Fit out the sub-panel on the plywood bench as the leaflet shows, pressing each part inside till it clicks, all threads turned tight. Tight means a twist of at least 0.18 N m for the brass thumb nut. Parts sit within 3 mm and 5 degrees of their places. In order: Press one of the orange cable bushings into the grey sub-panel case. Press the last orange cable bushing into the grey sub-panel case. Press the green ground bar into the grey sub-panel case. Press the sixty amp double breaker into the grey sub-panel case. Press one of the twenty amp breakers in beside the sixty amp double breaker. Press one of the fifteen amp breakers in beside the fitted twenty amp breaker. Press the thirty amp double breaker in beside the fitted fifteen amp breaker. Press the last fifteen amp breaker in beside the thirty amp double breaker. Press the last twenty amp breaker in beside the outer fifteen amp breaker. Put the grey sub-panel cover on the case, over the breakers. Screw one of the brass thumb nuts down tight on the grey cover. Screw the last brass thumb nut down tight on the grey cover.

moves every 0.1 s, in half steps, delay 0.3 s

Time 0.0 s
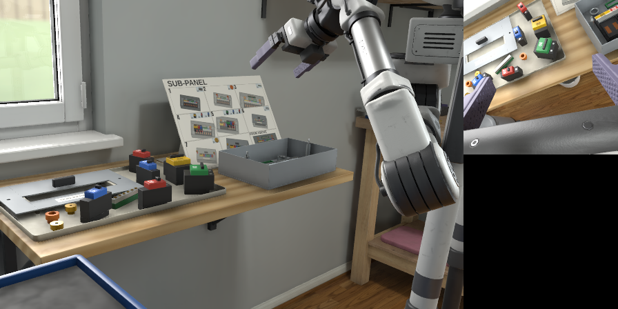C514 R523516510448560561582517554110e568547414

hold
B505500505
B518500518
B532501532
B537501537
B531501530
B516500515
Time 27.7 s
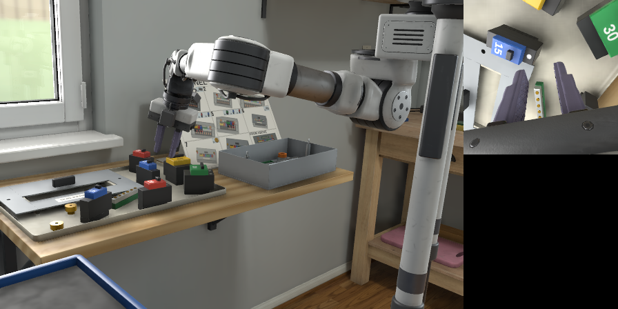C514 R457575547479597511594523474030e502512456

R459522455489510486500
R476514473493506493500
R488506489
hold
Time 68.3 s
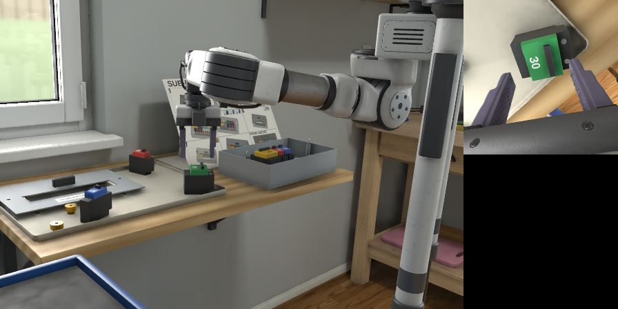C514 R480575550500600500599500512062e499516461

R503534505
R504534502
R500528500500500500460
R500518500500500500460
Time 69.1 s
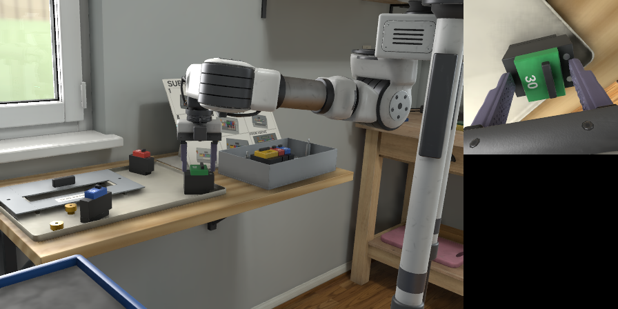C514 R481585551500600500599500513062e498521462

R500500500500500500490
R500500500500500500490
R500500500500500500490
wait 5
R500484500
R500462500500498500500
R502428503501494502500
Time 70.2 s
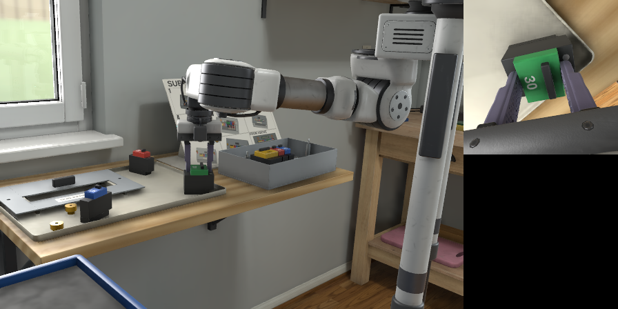C514 R481585551500600500599500513043e498521462

R511402510503490505500
R524392523509478511500
R535398537516464514500e513450501
R549430552525448517500e510460505
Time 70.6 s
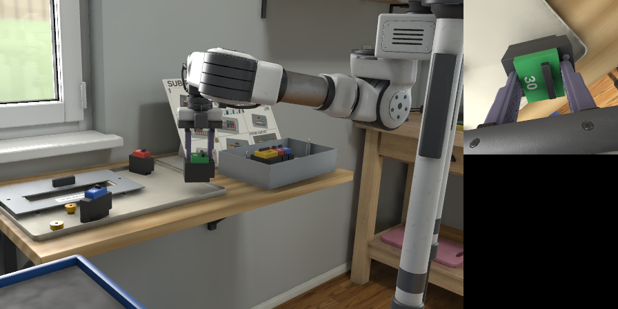C514 R482574551499600501599501516043e498517462

R563464562531434518500
R574486569534428512500
R580494574536424501500e488476545
R583498575534422490500e470508564
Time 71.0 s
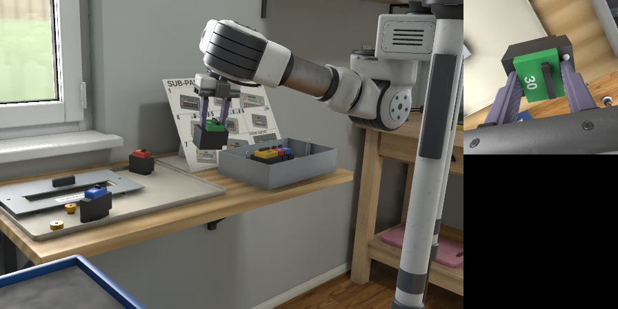C514 R489557559488599511591507541043e501506462

R587498573530424481500e468510584
R589500574526424474500
R590500571521424470500e483484601
R589500569514422465500e480508614
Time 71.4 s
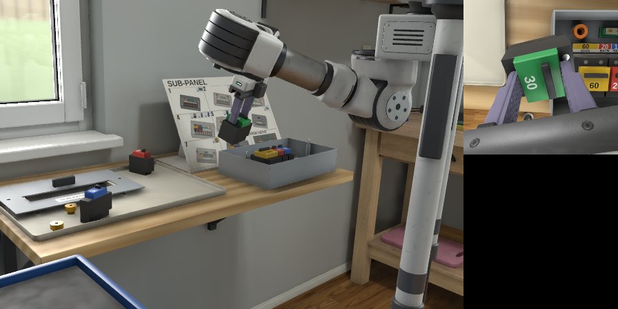C514 R508555576476594526549489586043e498501472

R588500567504422465500e489506625
R586502564490424466500e507486631
R581502557481426470500e520478629
R572508547475436476500
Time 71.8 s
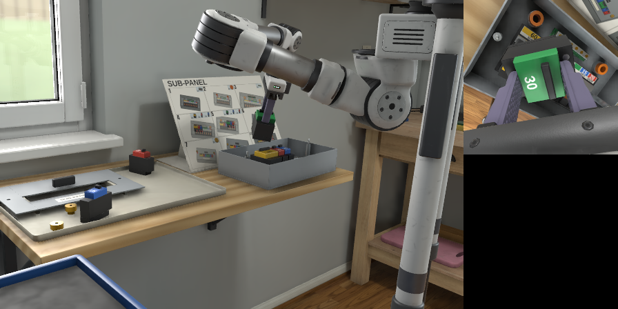C514 R528555592484595526490473596043e493500495

R559518536477448482500
R536526522485466488500
R515526509494484494500
R504516502
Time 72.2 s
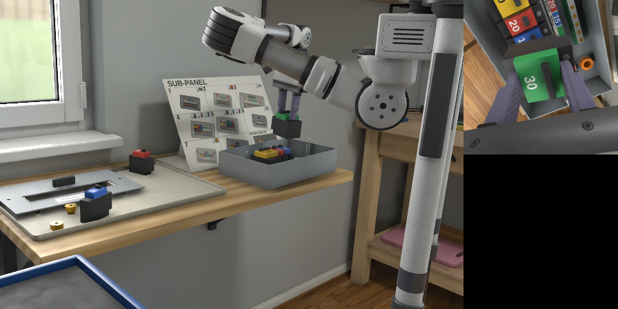C514 R545557604497600505440494580043e497497522

hold
hold
R500498500
R500500500
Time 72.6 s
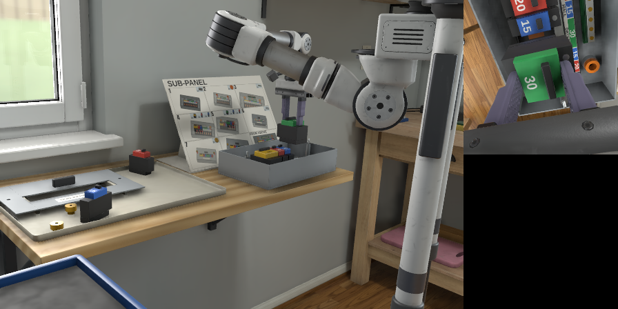C514 R549562606500600500431500573043e499499530

R499512498
R499528498
R499550498e501500502
R499566498e508488505
R500558500e509484506
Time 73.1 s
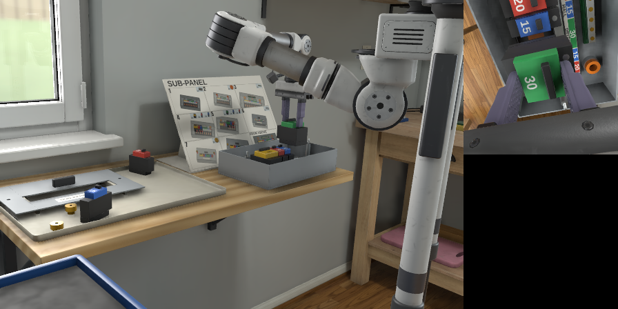C514 R549563606500600500431500573043e499499530

R500542500e507488507
R499530498e506490506
R499524498e506492506
R500522500e506492506
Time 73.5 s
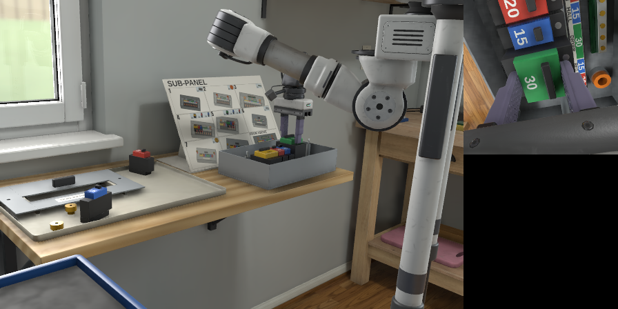C514 R548576606500600500431500573043e500498532

R499524498e507492507
R499524498e507490507
R499534498e505498511
R499534498e502506511
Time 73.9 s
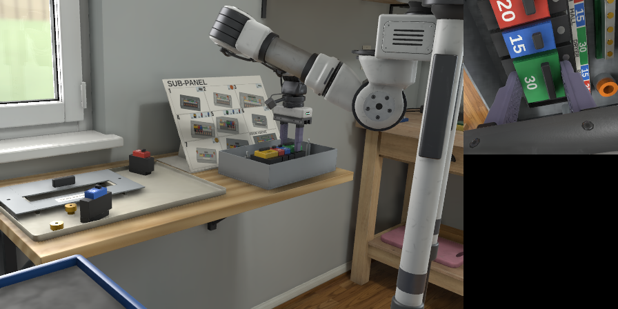C514 R548581606500600500432500573043e501497533

R499530498e499512506
R500514500e493518500
R500498500e488522496
R500494500e490518499
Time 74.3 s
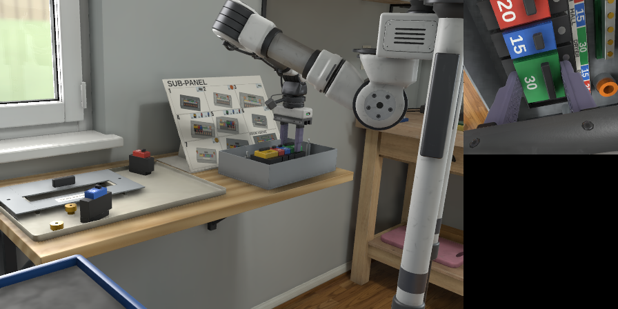C514 R548582606500600501432499573043e502493534

hold
hold
hold
R500498500500500500500
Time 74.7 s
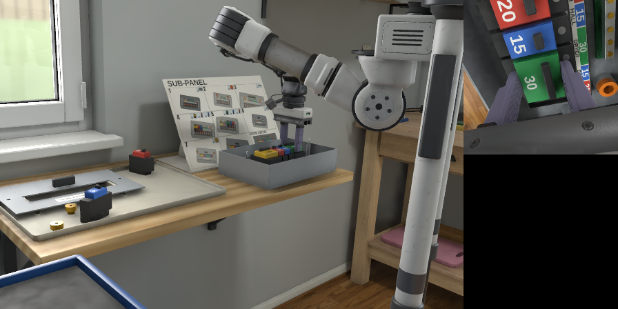C514 R548582606500600501431499573043e501497533

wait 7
R500498500500500500510
R500500500
hold
hold
hold
hold
hold
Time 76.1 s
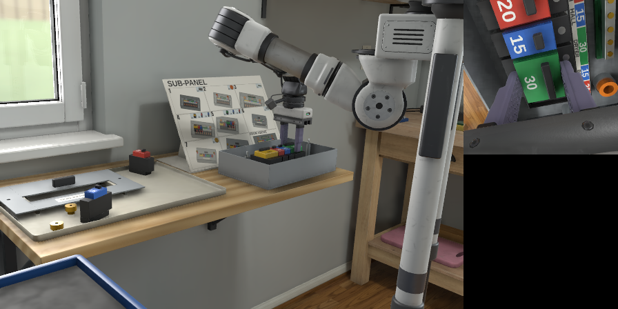C514 R548582606500600501431499573049e500497533

R500490500
R500472500e498498494
R485462488502504503500e487506473
R462466470507510507500e476514444
R436476448510516512500e465524411
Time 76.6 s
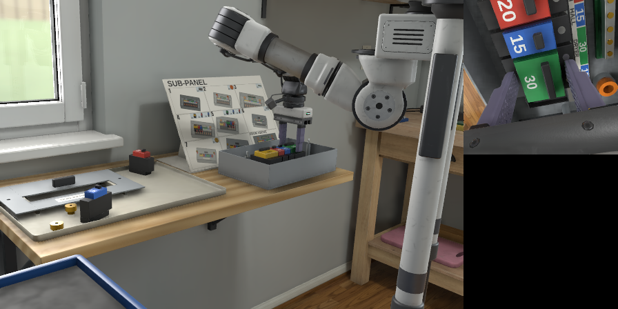C514 R548581606500600501432499573053e501497533

R415484433515522516500e469518380
R404492424517526520500e482504360
R405498421514528522500e487522357
R405498421509526522500e494542359
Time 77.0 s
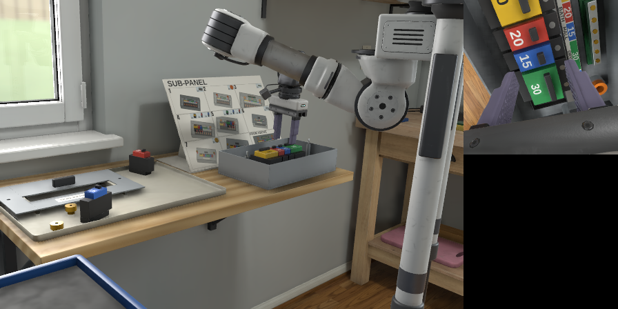C514 R541574600495600506437492577053e496499521

R403500422506524520509
R403500417500524519500
R404498416495524518500
R405498418492524517500
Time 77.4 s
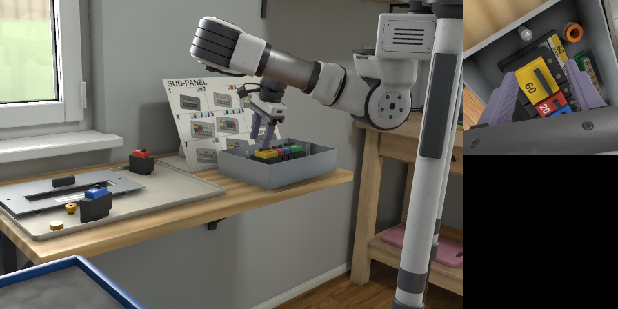C514 R522572585483597518454476585053e493505490

R404500416488524515500
R403500415485524514500
R404500416484524512500
R406500415482524509500
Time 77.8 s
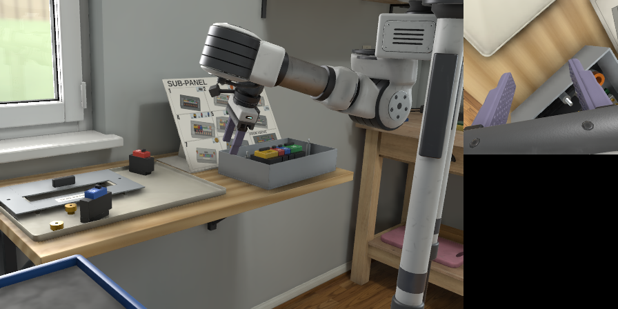C514 R498572564472594521476472593062e500507463

R406502415481524507500
R406502415482524505500
R408502414483524499500
R408504414484524494500
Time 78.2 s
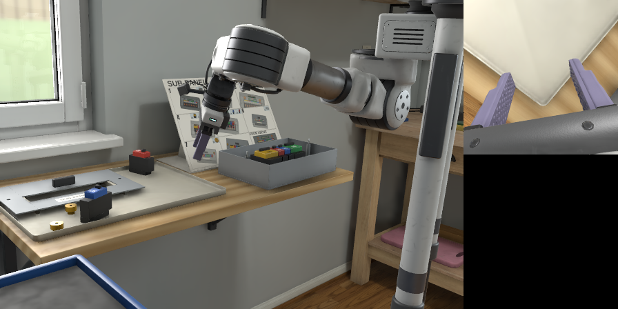C514 R477572546467593515495482598062e510507448

R409506416484524489500
R411508416484526482500
R413508415487528475500
R419508421488526474500
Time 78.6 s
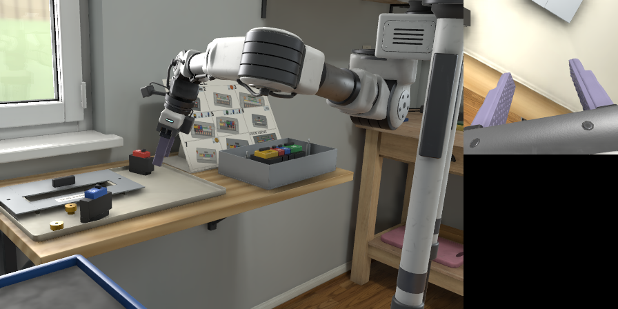C514 R457573527470595509513495599062e515508441

R428508427491522475500
R444506445492518479500
R463502464494512487500
R479500482497506495500
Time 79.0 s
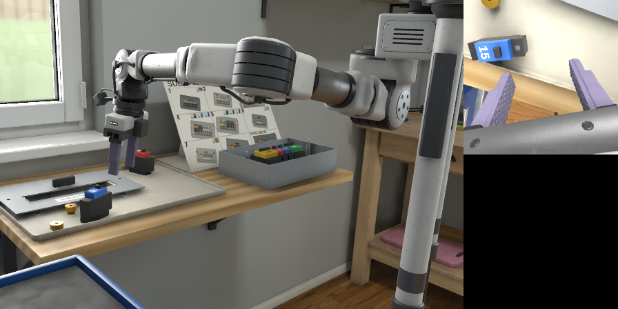C514 R440574510486599504530500596062e511512444

R493500493499502498500
hold
hold
R498502501
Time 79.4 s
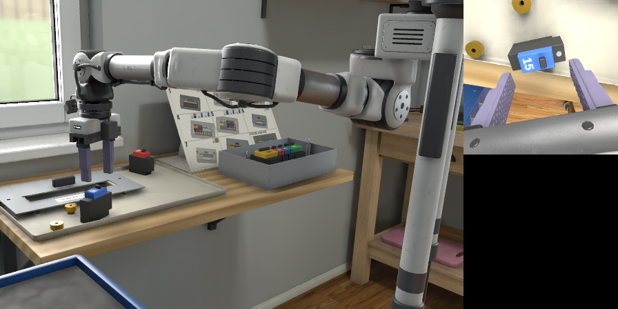C514 R429575500500600500541500591062e506514451

R497506499
R494516499500502500500
R494528499
R497536499
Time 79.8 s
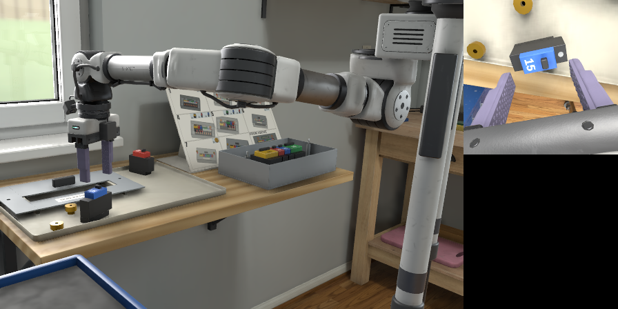C514 R429576499500600500541500591062e505515451

R499534498
R500528500500502500460
R500516500500502500460
R500508500498500501460
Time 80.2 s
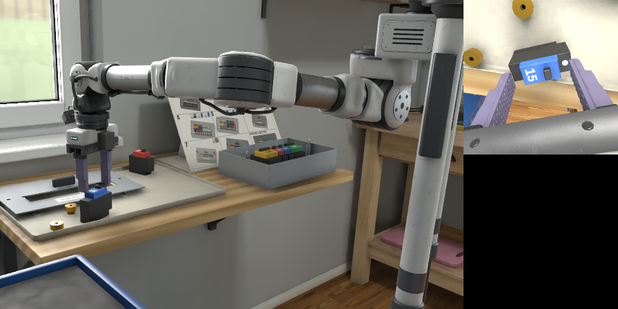C514 R428582499500600500542500591062e505517451

hold
hold
R500500500500500500460
R500500500500500500490
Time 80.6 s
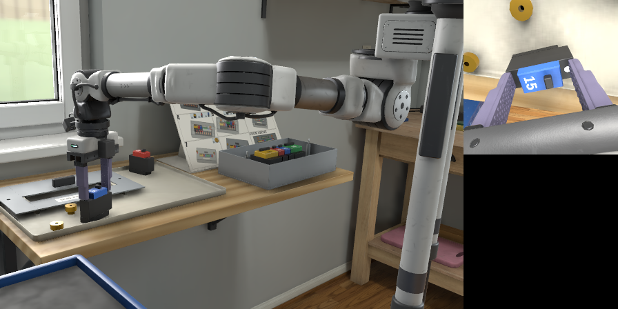C514 R428585499500600500542500591061e504519451

R500500500500500500490
R500500500500500500490
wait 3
R500484500
R501462502
R506430506501498502500
R513404513502496503500
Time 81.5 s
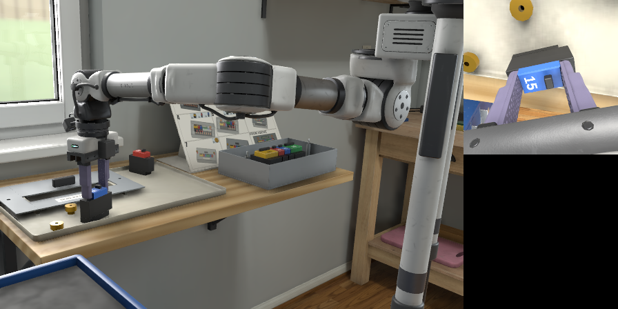C514 R428585499500600499542501591043e504519451

R528392525503492508500
R543396541506488513500
R561416559506482517500e538454474
R574440572508478521500
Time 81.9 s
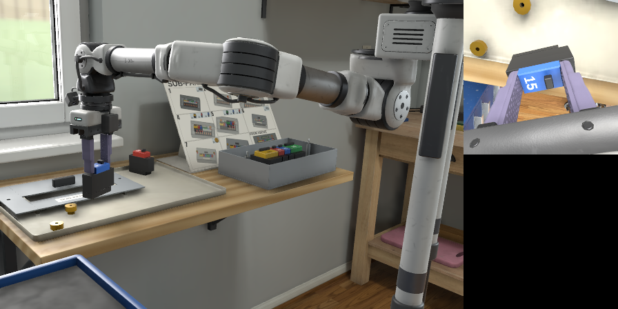C514 R430568501497600500540501592043e506512451

R582470581512478523500e532482472
R588488586514476522500e520504475
R591496587515476519500e510502489
R592498586515476512500e502490503
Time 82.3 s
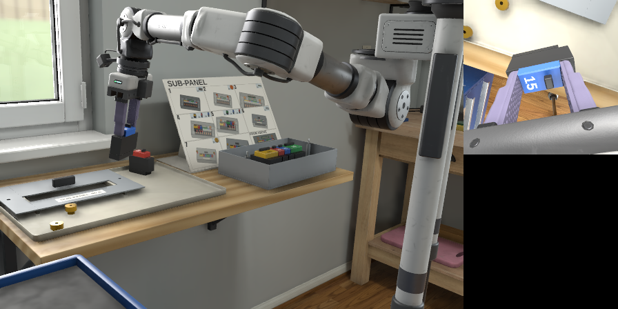C514 R444552515482598504527501596043e514501446

R592500586518476505500e494486516
R593500588518476503500e475510523
R595500586518478498500e463516535
R595500586517478494500e464498544
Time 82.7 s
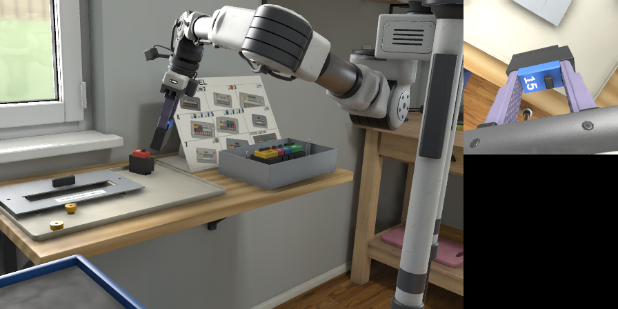C514 R464551533469595510509492599043e517500443

R595500586517478489500
R595500586517478489500e456500566
R595500586516478488500e448516578
R597500585514478484500e454502588
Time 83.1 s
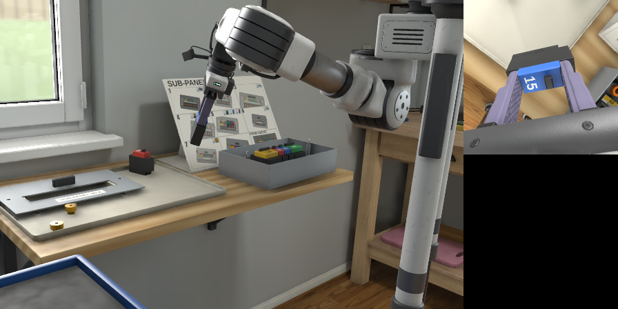C514 R485551552469593518492479597043e510500450

R597500585511476484500e464482601
R599500584506476484500e459500614
R597500583504478483500e464508627
R595502582500476481500
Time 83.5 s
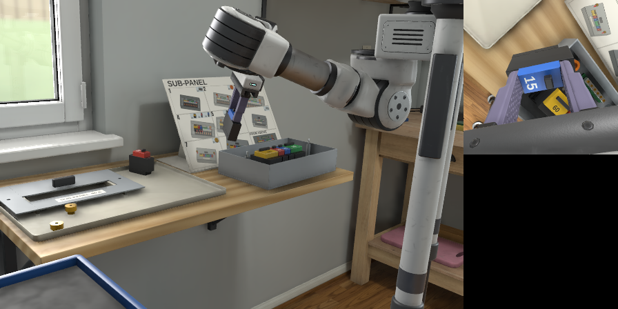C514 R506552571475594523474471592043e501500467

R596502581494474483500
R599500582488476481500e505492646
R598504580485476481500e511518652
R596512576483474480500e523520644
